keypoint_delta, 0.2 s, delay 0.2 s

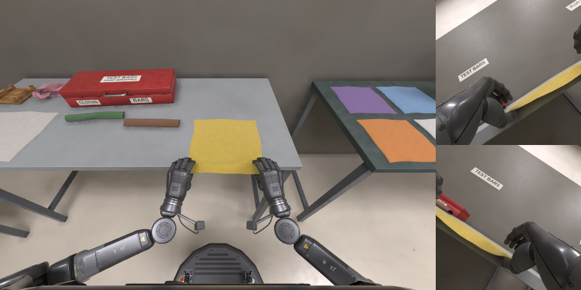R 144 525 327, -19 45 87, -9 -89 44, 27, tips 15 26 124, 21 68 125, 4 67 125, -12 66 122, -28 68 109. L -98 525 327, 19 46 87, -9 89 -45, 23, tips 15 -28 124, 21 -66 125, 4 -67 125, -12 -65 122, -28 -67 109. Base. Head 0 49. Camera 1397, 0 77 64, 100 0 0

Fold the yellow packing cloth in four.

R500501501499486508501513494t500509498i500495499m500497499r500496500l500496500 L500500501499504498500496502t499501500i500499500m500500500r500499500l500499500 B500500500
